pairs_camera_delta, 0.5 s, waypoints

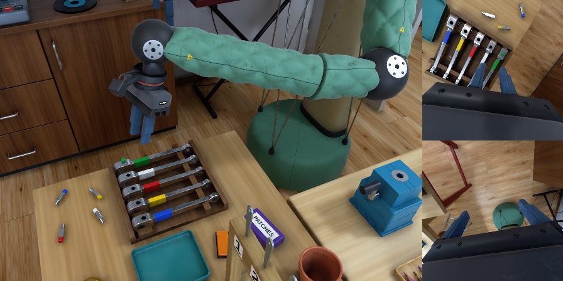R -137 -364 1021, -1 72 70, -40 -64 66, 110. L -157 -15 796, -23 83 51, -66 -52 54, 30. Camera 672, 1 -72 -69

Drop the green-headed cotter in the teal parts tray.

R: position x=+0 y=+0 z=+0 rotation rx=-0.1 ry=+0.0 rz=+0.0 | L: position x=-44 y=+12 z=+1 rotation rx=-1.1 ry=-3.0 rz=-0.1
